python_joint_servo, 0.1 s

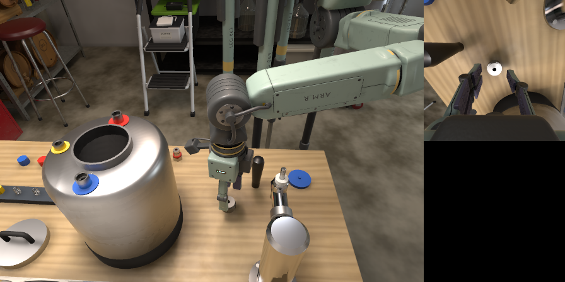R joints 15 105 96 101 76 82 22, 437 -464 56, 0 0 -100, 69 -72 0, 51. Torso joints 618. Base. Camera 744 -640 553, -66 31 -69, 46 89 -4
arm.servo_j([0.263, 1.831, 1.673, 1.763, 1.329, 1.424, 0.385])
arm.gripper.move(0.051)
torso.move(0.618)
base.move(0.000, 0.000, 0.000)

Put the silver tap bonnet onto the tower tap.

arm.servo_j([0.268, 1.809, 1.701, 1.768, 1.357, 1.400, 0.379])
arm.gripper.move(0.046)
